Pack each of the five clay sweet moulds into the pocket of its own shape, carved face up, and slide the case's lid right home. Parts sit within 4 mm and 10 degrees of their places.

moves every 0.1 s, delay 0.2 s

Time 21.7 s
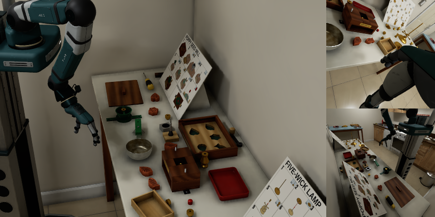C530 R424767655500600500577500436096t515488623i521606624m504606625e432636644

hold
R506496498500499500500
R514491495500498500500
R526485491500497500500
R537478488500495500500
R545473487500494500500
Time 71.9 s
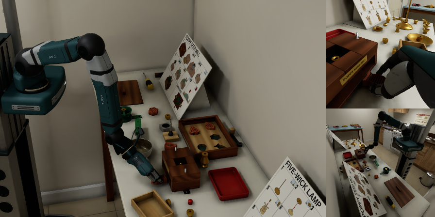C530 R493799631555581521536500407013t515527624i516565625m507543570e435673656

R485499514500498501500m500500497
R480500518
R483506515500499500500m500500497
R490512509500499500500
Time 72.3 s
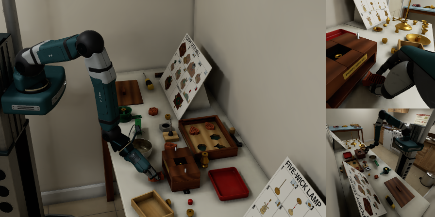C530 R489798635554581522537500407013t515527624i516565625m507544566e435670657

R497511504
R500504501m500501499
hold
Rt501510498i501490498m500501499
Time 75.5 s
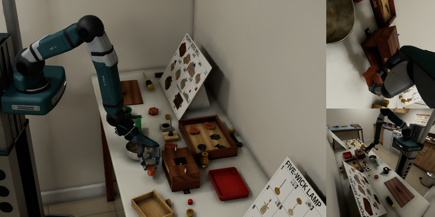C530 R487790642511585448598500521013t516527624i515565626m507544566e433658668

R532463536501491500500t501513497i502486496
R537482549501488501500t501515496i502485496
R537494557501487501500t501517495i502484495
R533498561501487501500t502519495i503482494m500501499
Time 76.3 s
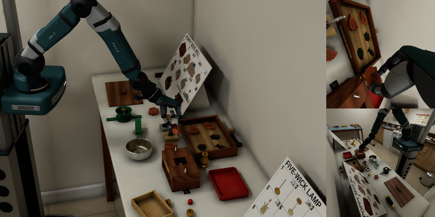C530 R511767677524586454588501548012t516528624i515564626m507545563e428646689

R509500571501488501500
R505500572501488500500
R500501572501488500500
R495501571501488501500
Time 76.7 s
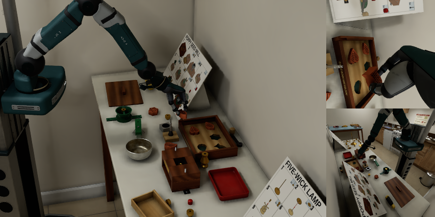C530 R518767706530586460577502563012t516528624i516564626m507546563e430648701

R490500571501487501500
R485500570501487501500
R481500569501488501500
R477499567501488501500
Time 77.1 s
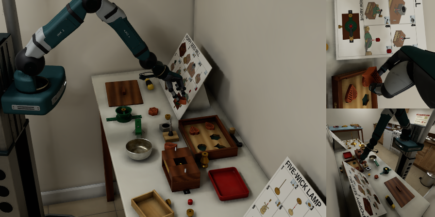C530 R517767735536587467564502576012t516528624i516564626m507546563e429650713

R472497565500487501500
R468494562500488501500
R465491557501489501500
R464490549501490500500
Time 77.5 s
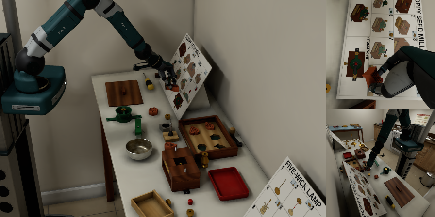C530 R508767763540588474549503587012t516528624i516564626m507546563e425650725

R470491536500492500500
R478494524500494501500
R489497513
R496499505t501513497i502487496
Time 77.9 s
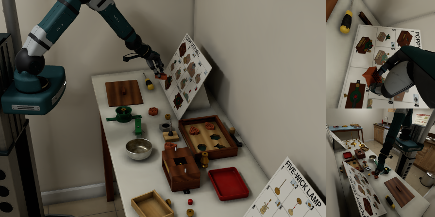C530 R494763784543588480536503593012t516528624i516564626m507546563e418647732

Rt501508498i501492498
hold
hold
Rt500509498 B500500495
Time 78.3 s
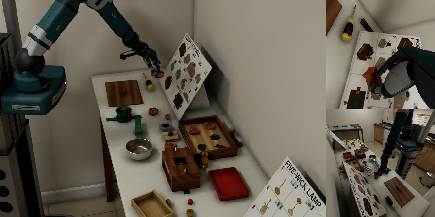C530 R491762787543588482534503594013t516527624i516564626m507546563e416646733

B500500487
B500500477
B500500469
R500500499 B500500460
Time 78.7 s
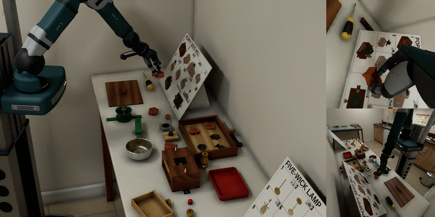C530 R492762785543588481535503594013t516527624i516564626m507546563e417646732

R500500499 B500500452
R501500498 B500500444
B500500438
B500500432
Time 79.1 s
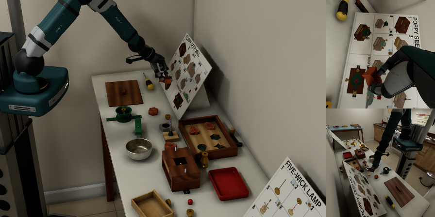C530 R502762768540588476546503589013t516527624i516564626m507546563e420646724

B500500427
B500500423
R500499499 B500500420
B500500418
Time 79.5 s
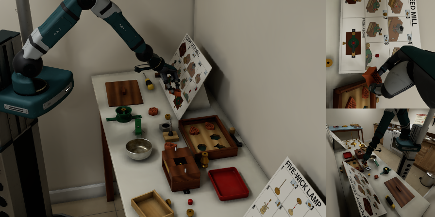C530 R513762737535588468562503578013t516527624i516564626m507546563e424647710

B500500417
B500500417
B500500419
B500500421
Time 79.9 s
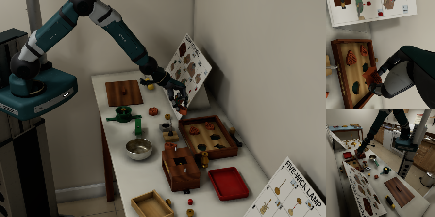C530 R518762697526588461579503561013t516527624i516564626m507546563e425646693

B500500424
B500500429
B500500433
B500500440
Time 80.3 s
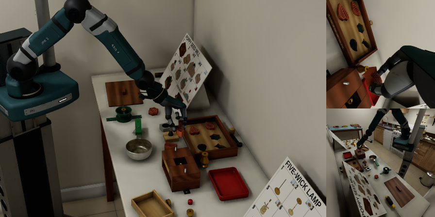C530 R513762658516588456591503540013t516527624i516564626m507546563e422646676

B500500447
B500500455
R500500501 B500500462
B500500471
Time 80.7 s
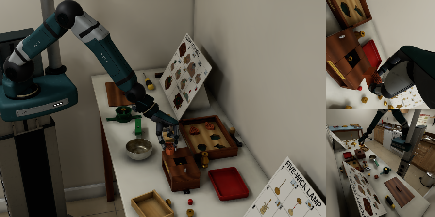C530 R503762630508588454597503523013t516527624i516564626m507546563e417646664

B500500480
B500500490
R500499501 B503500499
B510500509
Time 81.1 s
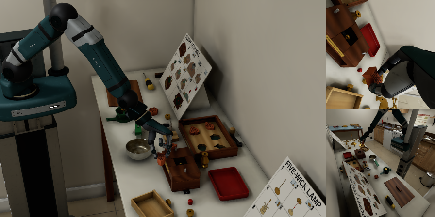C530 R496762616504588453599503514013t516527624i516564626m507546563e414646658

B521500520
B533501531
R501501499 B544502540
B552502546
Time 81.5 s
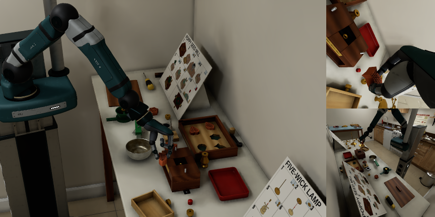C530 R499762616505588453599503516013t516527624i516564626m507546563e416646655

B558503550
B563503555
R501500500 B566503557
B567504559
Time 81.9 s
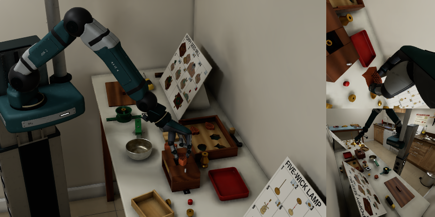C530 R518762617511588455596503529013t516527624i516564626m507546563e431646645

B565504558
B561503553
B556503548
B549502543
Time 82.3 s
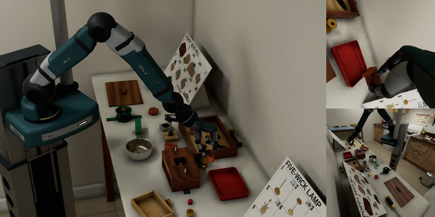C530 R543762622519588457589503546013t516527624i516564626m507546563e451646634

B540502534
B529501525
R498499501 B518501515
R498499499
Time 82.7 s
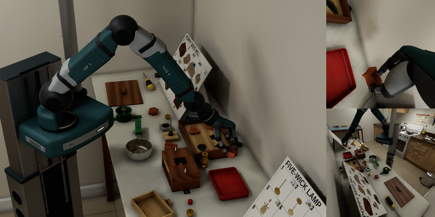C530 R561762628524589460582503557013t516527624i516564626m507546563e468646628

hold
hold
hold
hold
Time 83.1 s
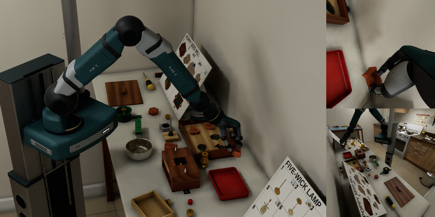C530 R564762628525588460581503558013t516527624i516564626m507546563e472646627

hold
hold
R500505512500498500500
R502511526500495500500
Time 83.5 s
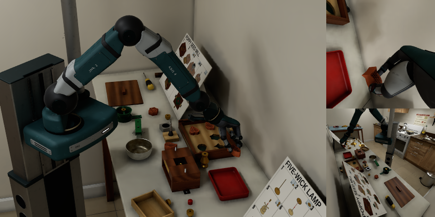C530 R564762629525588460581503559013t516527624i516564626m507546563e472646627

R502518541500493500500
R501523553500491501500
R499526560500489501500t502510498
R497527563500489500500t502512497i501489497
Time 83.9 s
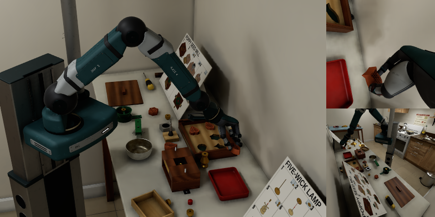C530 R565767639527588462577503564013t516527624i516564626m507546563e474650631

R493527564501489500500t502514496i502487496
R490527563501489500500t501515496i502485496
R488527560501490501500t501517495i503483494
R489526553501491501500t501518495i503482494
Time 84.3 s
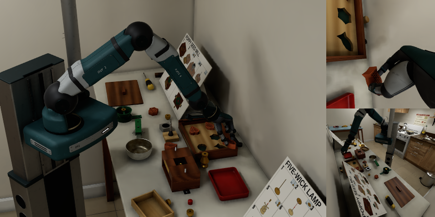C530 R564778664532589467566504575013t517527624i515564626m507546563e479659643

R492525535500494500500
R495522518i502482494
R497513507501499500500
Rt501513496i501488496
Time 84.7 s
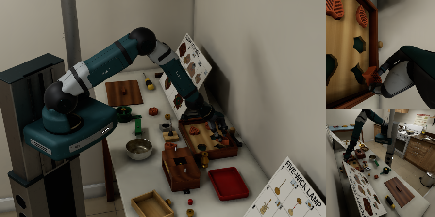C530 R560790685535589471556505583012t517527624i517564626m507546563e481668654

R499500501t500508498i500492498
hold
R499501500i501492498
R499504500499498499500
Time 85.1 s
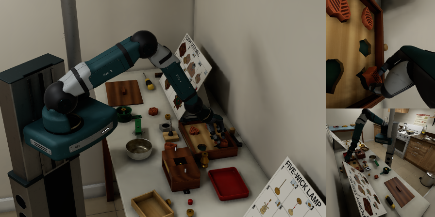C530 R559793687535589472555505583013t517527624i515564626m507546563e482671655

R498508500497496498500
R499509500
R500509500
R500508500
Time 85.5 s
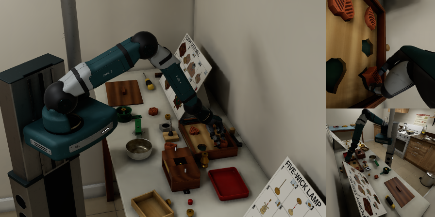C530 R559795687537588471553505585013t517527624i515565626m507546563e482672656

R500507500
hold
hold
R499500500
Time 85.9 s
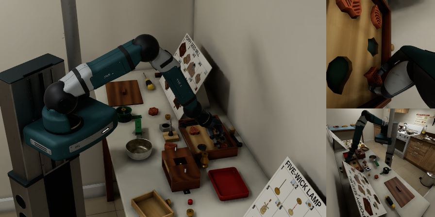C530 R559799687538588471552506585013t516527624i515565626m507546563e483675656

hold
Rt500506498i501493498
Rt500502500i500498500
Rt500499500i500501500
Rt500497500i500503500
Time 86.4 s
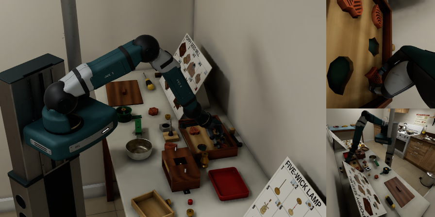C530 R559799687538588471552506585013t516527624i515565626m507546563e483675656

Rt500497500i500504500
hold
Ri500503500
Rt501500500
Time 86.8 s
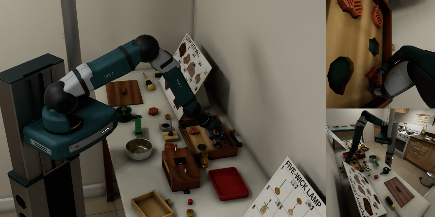C530 R559799687538588471552506585017t516524624i515567626m507546563e483675656

hold
Rt500501500i500501500
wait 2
R499488501t500490500i501514500m500499505
R497476506501500501500i501516499m500499506
R487470520503500502500t499491500i500509500m499500506
R477471535505500504500i499500500m499500506
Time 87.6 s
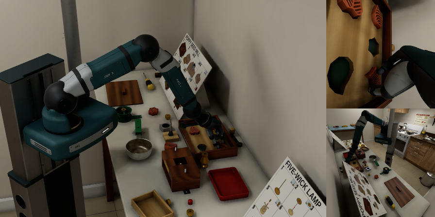C530 R559797687538588471552506585022t516522624i515573626m507545564e483674656

R470474545507501506500m500499505
R466479549508501507500i500498500m500499504
R462485550507501507500
R458491550507501507500
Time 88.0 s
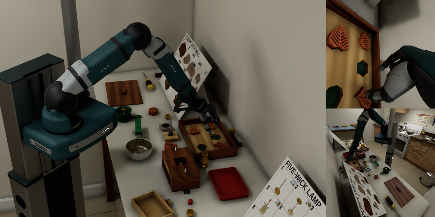C530 R550785701533592477553502585034t515513624i515581626m506544572e475664660

R456495549507501508500m500500501
R454498547507501508500
R452500546507501508500
R449501544506501509500
